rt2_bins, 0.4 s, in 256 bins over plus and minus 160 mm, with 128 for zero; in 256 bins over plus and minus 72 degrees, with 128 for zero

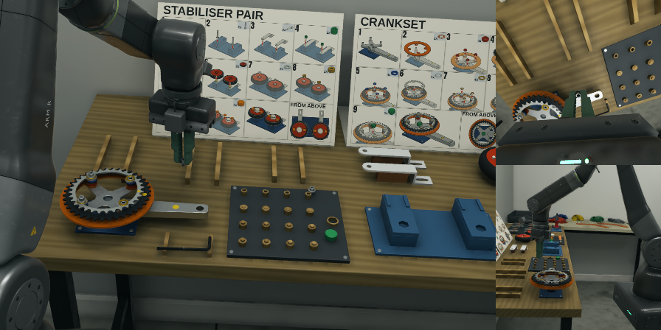R 485 -238 107, 0 -1 -100, -39 -92 1, 9. Base. Camera -441 -231 737, 81 -11 -57, -10 -99 5

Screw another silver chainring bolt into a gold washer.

0 125 170 128 128 128 156 255 128 128 128
